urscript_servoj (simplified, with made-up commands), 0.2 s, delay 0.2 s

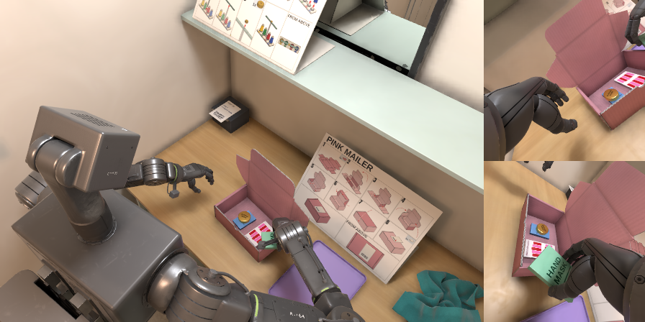R joints 42 55 -73 110 44 -42 22, 461 -166 961, -1 -1 -100, 78 63 -1, 51, tips 13 5 104, 18 69 105, 3 68 105, -11 69 102, -23 65 92. L joints 10 43 -38 119 18 -46 37, 470 127 998, 21 -22 -95, -91 32 -27, 36, tips 12 -15 105, 18 -63 105, 3 -64 105, -10 -64 102, -23 -66 91. Torso joints 902. Base. Camera -95 -419 2052, 53 37 -77, 57 -82 0
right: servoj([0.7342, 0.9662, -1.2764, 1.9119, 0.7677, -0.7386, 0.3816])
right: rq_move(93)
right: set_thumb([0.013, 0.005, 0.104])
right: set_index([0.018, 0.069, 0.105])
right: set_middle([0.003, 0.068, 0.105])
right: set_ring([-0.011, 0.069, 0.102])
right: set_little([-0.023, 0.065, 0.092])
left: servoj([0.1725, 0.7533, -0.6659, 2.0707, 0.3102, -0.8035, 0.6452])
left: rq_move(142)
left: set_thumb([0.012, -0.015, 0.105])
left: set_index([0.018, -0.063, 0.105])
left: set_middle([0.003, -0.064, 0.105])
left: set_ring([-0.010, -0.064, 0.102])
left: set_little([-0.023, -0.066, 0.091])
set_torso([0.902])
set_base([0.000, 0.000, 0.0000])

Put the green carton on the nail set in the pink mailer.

right: servoj([0.9632, 0.6880, -1.4226, 1.5602, 1.4556, -0.7579, -0.5978])
right: rq_move(139)
right: set_thumb([0.013, 0.017, 0.105])
right: set_index([0.018, 0.062, 0.105])
right: set_middle([0.003, 0.064, 0.104])
right: set_ring([-0.011, 0.068, 0.102])
right: set_little([-0.023, 0.064, 0.092])
left: servoj([0.1701, 0.7541, -0.6653, 2.0721, 0.3085, -0.8022, 0.6459])
left: rq_move(143)
set_base([0.000, 0.000, 0.0002])
